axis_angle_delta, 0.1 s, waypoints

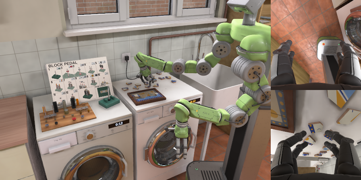R 552 -450 897, -28 -28 -92, 71 -71 0, 51, tips 19 -33 147, 18 33 146, -18 33 146, -18 -33 147. L 380 257 811, 0 0 -100, 0 -100 0, 126, tips 18 74 147, 18 -74 147, -18 -74 147, -18 74 147. Base. Camera 567 1179 1603, 5 -90 -43, -100 -5 -1

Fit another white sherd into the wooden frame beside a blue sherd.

right position: -0.1 -0.2 -0.6; rotation: -0.93 -0.31 0.20 0.1; gripper: 5.0; thumb: 0.0 0.0 0.0; index: 0.0 0.0 0.0; middle: 0.0 0.0 0.0; ring: 0.0 0.0 0.0
left position: 0.0 0.0 0.0
base: 0.0 0.0 0.0
